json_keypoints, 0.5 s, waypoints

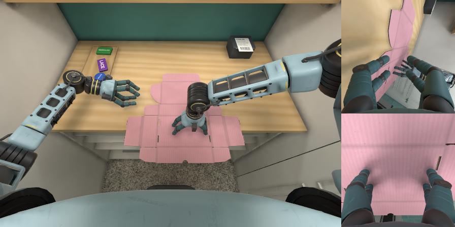R 381 -80 15, 1 0 -100, 0 -100 0, 112, tips 19 -67 131, 19 66 131, -19 65 132, -19 -66 131. L 505 153 77, 5 -90 -43, 21 -41 89, 35, tips 19 25 131, 19 -25 131, -19 -25 131, -19 25 131. Base. Head 0 60. Camera 121 2 587, 50 0 -86, 0 -100 0
{"right": {"points": [380.1, -80.3, 134.8, 380.9, -14.4, 14.9, 381.0, -146.1, 14.8], "thumb": [18.5, -66.9, 131.0], "index": [18.6, 66.4, 130.9], "middle": [-18.6, 65.1, 131.6], "ring": [-18.6, -66.0, 131.5]}, "left": {"points": [499.3, 261.3, 129.3, 511.1, 142.0, 101.6, 499.4, 164.5, 53.3], "thumb": [18.5, 25.5, 131.1], "index": [18.6, -25.3, 131.2], "middle": [-18.6, -25.3, 131.2], "ring": [-18.6, 25.3, 131.1]}, "base": [0.0, 0.0, 0.000], "head": [-0.001, 1.040]}

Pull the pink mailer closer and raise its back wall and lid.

{"right": {"points": [351.0, -82.0, 123.9, 377.6, -16.6, 6.6, 377.3, -148.3, 7.0], "thumb": [17.7, -65.6, 131.5], "index": [18.6, 64.4, 131.3], "middle": [-18.6, 67.3, 131.1], "ring": [-18.6, -68.0, 130.5]}, "left": {"points": [499.9, 259.6, 129.0, 511.7, 140.2, 101.4, 499.9, 162.9, 52.8], "thumb": [18.5, 25.7, 131.1], "index": [18.6, -25.7, 131.2], "middle": [-18.6, -25.7, 131.2], "ring": [-18.6, 25.7, 131.2]}, "base": [-0.1, 0.0, 0.000]}
